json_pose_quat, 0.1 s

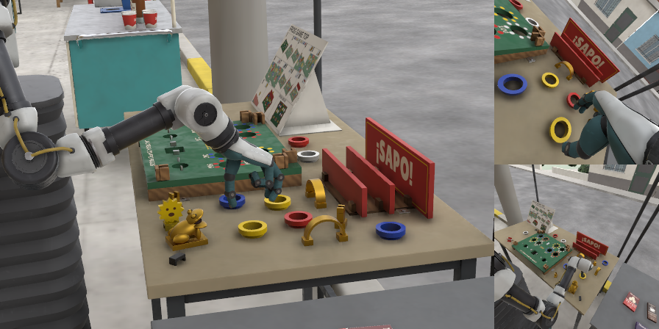R 476 -346 80, 0 -1 -100, 99 15 0, 66, tips 15 6 124, 24 87 125, 6 88 125, -10 40 66, -21 39 59. Base. Camera 86 -1661 600, 27 91 -31, 96 -29 -4
{"arm": {"position": [0.476, -0.346, 0.080], "rotation": [0.003, 0.653, 0.757, -0.002], "gripper": 0.066, "thumb": [0.015, 0.006, 0.124], "index": [0.024, 0.087, 0.125], "middle": [0.006, 0.088, 0.125], "ring": [-0.010, 0.040, 0.066], "little": [-0.021, 0.039, 0.059]}, "base": [0.000, 0.000, 0.000]}

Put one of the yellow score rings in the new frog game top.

{"arm": {"position": [0.476, -0.346, 0.073], "rotation": [-0.001, 0.653, 0.757, -0.002], "ring": [-0.010, 0.040, 0.065]}}
